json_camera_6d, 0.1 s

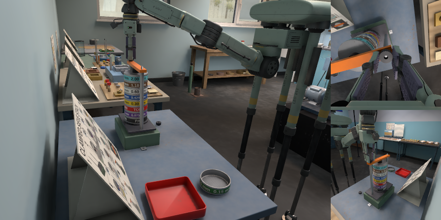R -157 -247 1034, -5 93 36, -8 -37 93, 26. Base. Camera 525, 5 -93 -37
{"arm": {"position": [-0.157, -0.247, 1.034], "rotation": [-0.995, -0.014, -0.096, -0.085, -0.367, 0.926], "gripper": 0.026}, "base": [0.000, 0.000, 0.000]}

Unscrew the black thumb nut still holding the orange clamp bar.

{"arm": {"position": [-0.157, -0.246, 1.035], "rotation": [-0.839, 0.161, -0.520, -0.542, -0.329, 0.773], "gripper": 0.018}, "base": [0.000, 0.000, 0.000]}
